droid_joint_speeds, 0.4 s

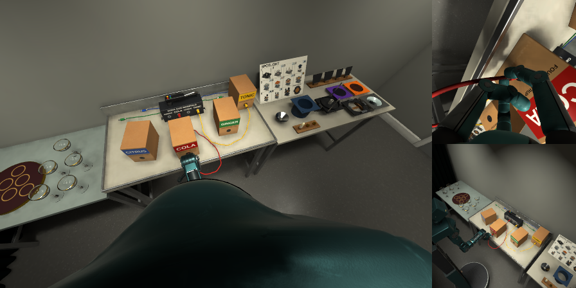R joints -9 1 95 0 -92 2, 488 60 898, 68 9 -72, 72 9 69, 18, tips 0 29 105, 8 5 150, -12 7 152. Torso joints 827. Base. Camera 96 -14 1706, 50 -11 -86, -20 -98 0

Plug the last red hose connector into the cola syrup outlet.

[0.01, -0.02, 0.01, 0.00, 0.00, -0.01, 0.98, 0.000, 0.000, 0.000, 0.000, 0.000, 0.000, 0.000, 0.000, 0.000, 0.000, 0.000, 0.000, 0.000]
